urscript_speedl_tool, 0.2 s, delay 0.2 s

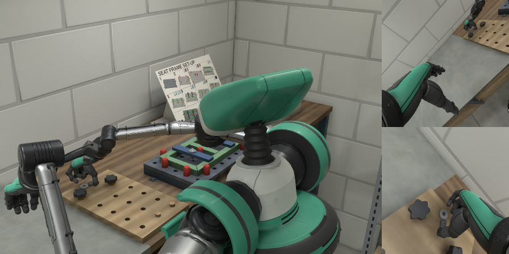R -363 775 1283, 0 100 1, -94 0 34, 25, tips 17 19 106, 16 74 107, 6 44 74, -10 40 66, -22 39 59. L -309 534 750, 0 100 0, 63 0 -77, 96, tips 15 12 123, 21 -106 124, 4 -106 125, -13 -107 122, -28 -104 102. Base. Camera 804, 0 40 92, 100 -1 0

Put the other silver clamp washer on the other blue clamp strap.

speedl(in_tool([0.000, 0.000, 0.022, 0.00, 0.00, 0.00]), a=5) # right
rq_move(190) # right
set_thumb([0.000, 0.000, 0.000]) # right
set_index([0.000, 0.000, 0.000]) # right
set_middle([0.000, 0.000, 0.000]) # right
set_ring([0.000, 0.000, 0.000]) # right
set_little([0.000, 0.000, 0.000]) # right
speedl(in_tool([0.000, 0.000, 0.000, 0.00, 0.00, 0.00]), a=5) # left
rq_move(0) # left
set_thumb([0.000, 0.000, 0.000]) # left
set_index([0.000, 0.000, 0.000]) # left
set_middle([0.000, 0.000, 0.000]) # left
set_ring([0.000, 0.000, 0.000]) # left
set_little([0.000, 0.000, 0.000]) # left
set_base([0.000, 0.000, 0.00])
